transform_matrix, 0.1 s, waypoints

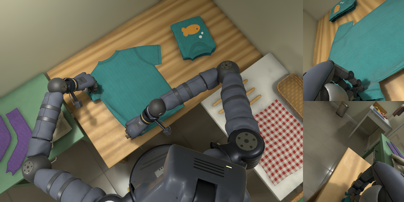R 310 63 835, -2 12 -99, -17 98 12, 0, tips 11 49 120, 17 58 125, 4 59 126, -12 51 122, -28 53 109. L 590 166 868, -1 5 -100, -26 96 5, 0, tips 17 -55 118, 29 -53 125, 4 -54 125, -12 -49 122, -27 -51 110. Base. Camera 145 68 1990, 23 -12 -96, -43 -90 0
right matrix: -0.985 -0.174 -0.015 0.310 -0.175 0.977 0.120 0.063 -0.006 0.121 -0.993 0.835; gripper: 0.000; thumb: 0.011 0.049 0.120; index: 0.017 0.058 0.125; middle: 0.004 0.059 0.126; ring: -0.012 0.051 0.122; little: -0.028 0.053 0.109
left matrix: -0.965 -0.263 -0.011 0.590 -0.264 0.963 0.047 0.166 -0.002 0.048 -0.999 0.868; gripper: 0.000; thumb: 0.017 -0.055 0.118; index: 0.029 -0.053 0.125; middle: 0.004 -0.054 0.125; ring: -0.012 -0.049 0.122; little: -0.027 -0.051 0.110
base: 0.000 0.000 0.000

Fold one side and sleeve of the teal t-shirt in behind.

right matrix: -0.984 -0.173 -0.031 0.312 -0.176 0.971 0.161 0.054 0.003 0.164 -0.986 0.842; thumb: 0.019 0.073 0.107; index: 0.020 0.037 0.117; middle: 0.005 0.045 0.120; ring: -0.012 0.053 0.122
left matrix: -0.966 -0.257 -0.020 0.595 -0.258 0.965 0.053 0.142 0.006 0.056 -0.998 0.884; thumb: 0.020 -0.073 0.107; index: 0.020 -0.037 0.117; middle: 0.005 -0.044 0.120; ring: -0.012 -0.050 0.122
